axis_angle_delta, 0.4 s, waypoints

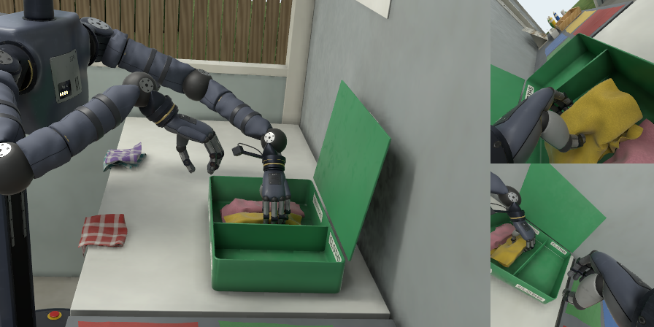R 538 -151 292, 16 6 -98, 93 33 17, 26, tips 15 26 124, 21 67 125, 4 67 125, -12 67 122, -28 69 109. L 652 105 48, 2 -4 -100, -33 94 -5, 49, tips 16 -10 124, 21 -75 126, 3 -73 125, -13 -71 122, -27 -69 109. Base. Camera 917 -1326 832, -21 89 -39, 96 26 8

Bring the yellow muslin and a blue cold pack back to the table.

right position: -0.1 -0.1 0.0; gripper: 2.5; thumb: 0.0 0.0 0.0; index: 0.1 0.0 0.0; middle: 0.0 -0.1 0.0; ring: 0.0 0.0 0.0; little: 0.0 0.0 0.0
left position: 0.1 -0.5 3.0; rotation: -0.96 -0.29 0.00 6.3; gripper: 3.4; thumb: 0.0 -2.6 -0.4; index: 0.0 1.4 -0.3; middle: 0.0 0.7 -0.2; ring: 0.0 0.3 0.0; little: 0.0 0.1 0.0
base: 0.0 0.0 0.0
